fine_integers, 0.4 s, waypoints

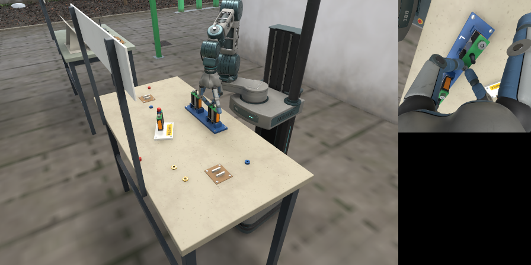R 340 -37 125, 0 0 -100, 95 -31 0, 9, tips 0 -15 156, 116 0 145, 0 13 156, -116 0 145. Base. Camera 1042 828 732, -48 -66 -58, -80 60 -2
34036,-3705,12473,25431,18387,-23,932,0,-1495,15642,11626,0,14490,0,1337,15637,-11559,0,14485,0,0,0

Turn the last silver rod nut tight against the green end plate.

34052,-3688,12492,30396,7980,13,0,0,-854,15313,10490,0,15250,0,237,15024,-10456,0,15222,-1,1,0
